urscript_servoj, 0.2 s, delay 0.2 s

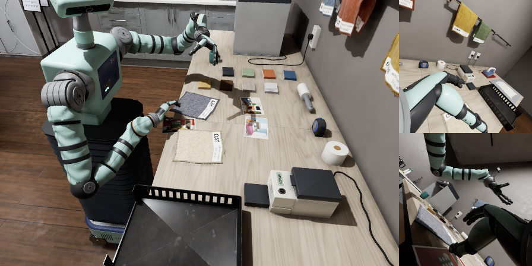R joints 14 34 -50 133 -6 -26 46, 344 31 956, 48 64 -60, 37 47 80, 54, tips 13 6 104, 18 72 105, 4 74 105. L joints 61 49 -21 111 111 -72 98, 469 41 1217, -30 -88 -37, -95 26 16, 81, tips 13 10 103, 18 -89 104, 3 -89 105. Torso joints 265. Camera 552 -871 1614, -8 76 -65, 99 11 1
servoj([0.2412, 0.5945, -0.8779, 2.3146, -0.1004, -0.4583, 0.7981]) # right
rq_move(84) # right
set_thumb([0.013, 0.006, 0.104]) # right
set_index([0.018, 0.072, 0.105]) # right
set_middle([0.004, 0.074, 0.105]) # right
servoj([1.0702, 0.8598, -0.3589, 1.9351, 1.9389, -1.2633, 1.7041]) # left
rq_move(0) # left
set_thumb([0.013, 0.010, 0.103]) # left
set_index([0.018, -0.089, 0.104]) # left
set_middle([0.003, -0.089, 0.105]) # left
set_torso([0.265])

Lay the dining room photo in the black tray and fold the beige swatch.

servoj([-0.2190, 0.4633, -0.7302, 2.2131, -0.5114, 0.3032, 0.5227]) # right
rq_move(122) # right
set_thumb([0.013, 0.013, 0.104]) # right
set_index([0.017, 0.066, 0.105]) # right
set_middle([0.004, 0.068, 0.105]) # right
servoj([1.0707, 0.8576, -0.3604, 1.9305, 1.9388, -1.2637, 1.7010]) # left
